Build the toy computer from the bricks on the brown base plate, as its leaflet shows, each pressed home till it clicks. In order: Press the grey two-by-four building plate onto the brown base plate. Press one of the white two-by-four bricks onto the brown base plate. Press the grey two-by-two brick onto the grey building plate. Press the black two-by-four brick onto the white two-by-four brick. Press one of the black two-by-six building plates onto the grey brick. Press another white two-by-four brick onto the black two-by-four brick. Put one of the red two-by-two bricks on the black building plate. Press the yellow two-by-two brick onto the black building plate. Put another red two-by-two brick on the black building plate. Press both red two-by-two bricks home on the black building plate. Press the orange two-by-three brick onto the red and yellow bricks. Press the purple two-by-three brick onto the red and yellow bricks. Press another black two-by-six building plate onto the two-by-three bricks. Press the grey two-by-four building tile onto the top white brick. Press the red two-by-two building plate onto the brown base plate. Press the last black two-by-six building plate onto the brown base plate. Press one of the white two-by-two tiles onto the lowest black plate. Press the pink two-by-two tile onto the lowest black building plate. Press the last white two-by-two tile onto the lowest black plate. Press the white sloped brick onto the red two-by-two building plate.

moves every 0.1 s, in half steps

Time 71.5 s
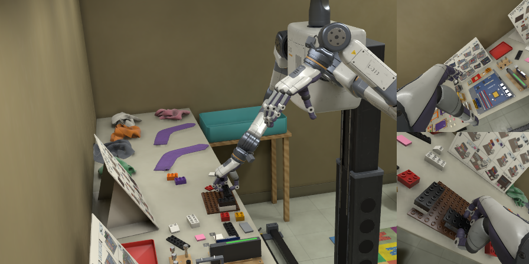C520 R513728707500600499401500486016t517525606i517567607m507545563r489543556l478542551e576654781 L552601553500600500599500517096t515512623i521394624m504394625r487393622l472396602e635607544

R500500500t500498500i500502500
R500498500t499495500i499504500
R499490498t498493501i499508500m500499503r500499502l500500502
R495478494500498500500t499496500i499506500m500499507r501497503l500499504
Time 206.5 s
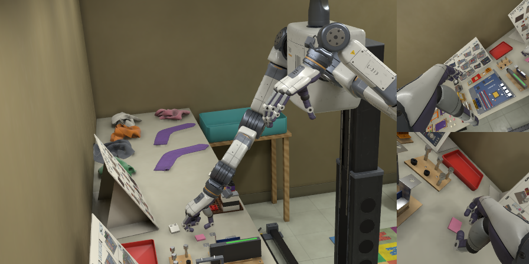C520 R486729635500600500404500472022t516521607i517573607m506543574r490541566l479539559e544661717 L552601553500600500599500517096t515512623i521394624m504394625r487393622l472396602e635607544

R502504496
hold
hold
hold
R500510500t500498500i500502500e489496499
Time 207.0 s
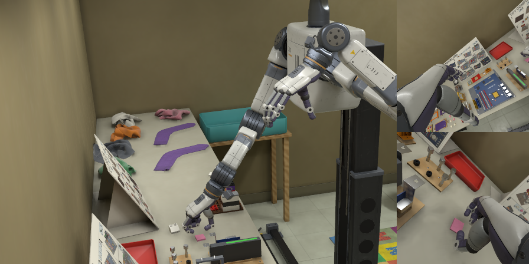C520 R486729635500600500404500471022t516521607i517573607m506543574r490541566l479539559e544661716 L552601553500600500599500517096t515512623i521394624m504394625r487393622l472396602e635607544

R500520500e485492497
R498526501e485492494
R500526500e491494492
R500522500e491494492
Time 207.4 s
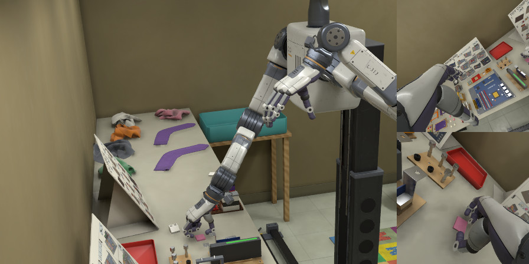C520 R486734635500600500404500471025t516519607i517575607m506543574r490541566l479539559e541659715 L552601553500600500599500517096t515512623i521394624m504394625r487393622l472396602e635607544

R500518500e491494495
hold
hold
hold
Rt500505500i500495500
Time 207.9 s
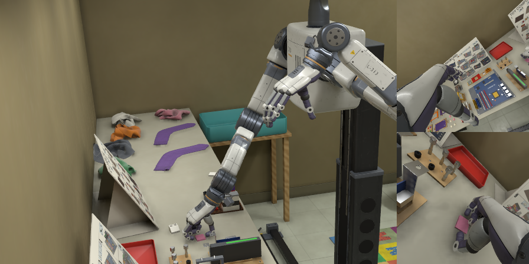C520 R486736635500600500404500471025t516519607i517575607m506543574r490541566l479539559e540659715 L552601553500600500599500517096t515512623i521394624m504394625r487393622l472396602e635607544

hold
Ri500495500
Rt501501500i501495501
Rt501502500i501495501
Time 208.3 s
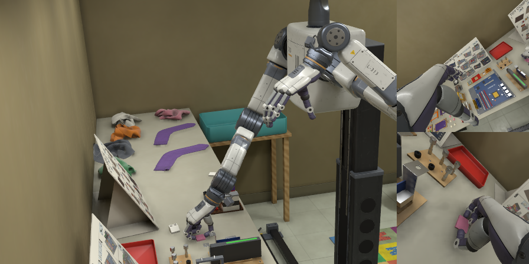C520 R486736635500600500404500471017t517524607i517568608m506543574r490541566l479539559e540659715 L552601553500600500599500517096t515512623i521394624m504394625r487393622l472396602e635607544

Rt501502500i501495500
Rt500499499i500499499
Rt500503499i500496498m500500499r500500499l500500499
Rm500500497r500500497l500501498
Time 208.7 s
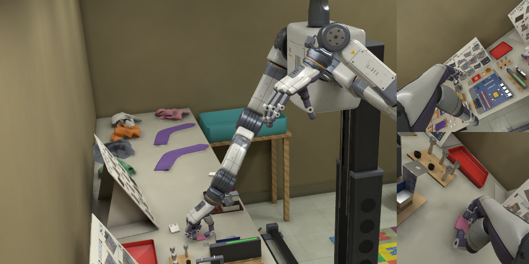C520 R486736635500600500404500471016t517524606i517566608m506543573r490541565l479539559e540659715 L552601553500600500599500517096t515512623i521394624m504394625r487393622l472396602e635607544

Rt500504499i501496499
R500496503t500504498i501494498m500500497r500500497l501501498
R500484506500502500500t500505498m500500497r500500497l501501498
R495478522i501493497m500500497l500500498
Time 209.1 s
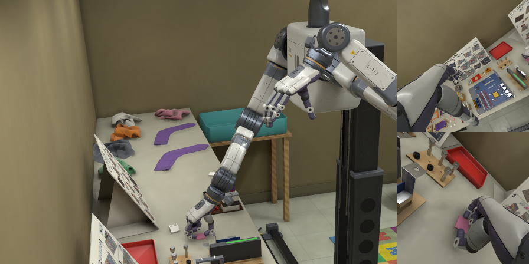C520 R486734636500600500404500471015t517525607i517567608m506544569r490541562l479540556e540659716 L552601553500600500599500517096t515512623i521394624m504394625r487393622l472396602e635607544

R490480547500504500500t500506498i501492497m500500497r500501497l500500498
R483490577502504499500
R481492592500504500500t500507497i502491496m500501498r500501498l500501498e493500585
R481494602500504500500
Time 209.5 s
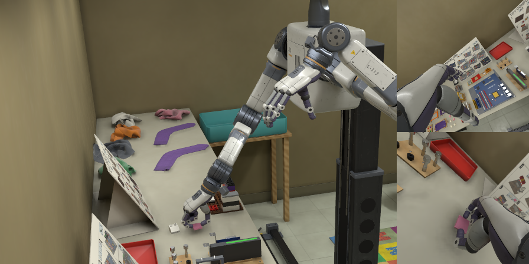C520 R483731650500600500403500474015t517525607i518567608m506544566r490542559l478541554e539660728 L552601553500600500599500517096t515512623i521394624m504394625r487393622l472396602e635607544

R483492604500506500500t500509496i502490495m500501498r499501498l500501498
R489492606
R495492606500504500500i501489495m500500497r500501498l500501498
R507494604500504500500e514486595
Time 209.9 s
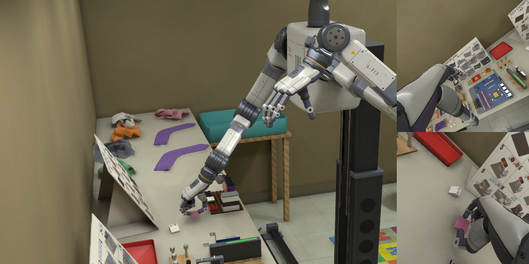C520 R481730671500600500403500477016t517525607i517567608m506545564r490542557l478542552e541659746 L552601553500600500599500517096t515512623i521394624m504394625r487393622l472396602e635607544

R517494604500506500500e519482594
R527492600
R536492598502504499500
R540492597500504500500
